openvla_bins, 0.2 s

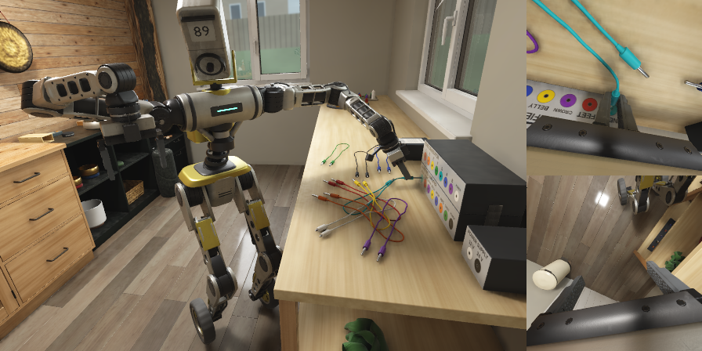R -303 -18 733, 6 92 38, 85 -25 47, 110. L 532 -1 1120, 55 81 20, 24 -38 89, 13. Base. Camera 507, -6 -92 -38

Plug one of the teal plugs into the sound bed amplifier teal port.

128 128 128 128 128 128 255 131 128 127 128 128 128 0 128 128 128
